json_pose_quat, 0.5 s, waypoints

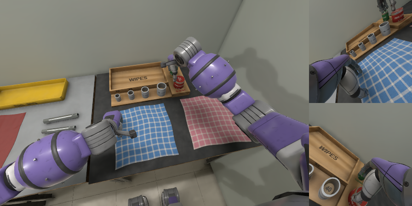R 578 -198 112, 1 -9 -100, 100 -3 1, 60, tips 15 9 125, 21 84 125, 4 84 125, -13 85 121. L 373 88 41, 0 0 -100, -100 -1 0, 50, tips 15 -15 124, 21 -79 125, 4 -80 125, -12 -80 122. Base. Head -11 56. Camera 131 -14 556, 55 -11 -83, -20 -98 0
{"right": {"position": [0.578, -0.198, 0.112], "rotation": [0.037, 0.716, 0.696, -0.027], "gripper": 0.060, "thumb": [0.015, 0.009, 0.125], "index": [0.021, 0.084, 0.125], "middle": [0.004, 0.084, 0.125], "ring": [-0.013, 0.085, 0.121]}, "left": {"position": [0.373, 0.088, 0.041], "rotation": [0.000, 0.711, -0.704, 0.000], "gripper": 0.050, "thumb": [0.015, -0.015, 0.124], "index": [0.021, -0.079, 0.125], "middle": [0.004, -0.080, 0.125], "ring": [-0.012, -0.080, 0.122]}, "base": [0.000, 0.000, 0.000], "head": [-0.200, 0.980]}

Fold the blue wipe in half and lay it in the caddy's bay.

{"right": {"position": [0.403, -0.124, 0.064], "rotation": [0.005, 0.707, 0.707, -0.004], "thumb": [0.015, 0.010, 0.125], "index": [0.021, 0.085, 0.125], "middle": [0.004, 0.085, 0.125]}, "left": {"thumb": [0.015, -0.014, 0.124]}}
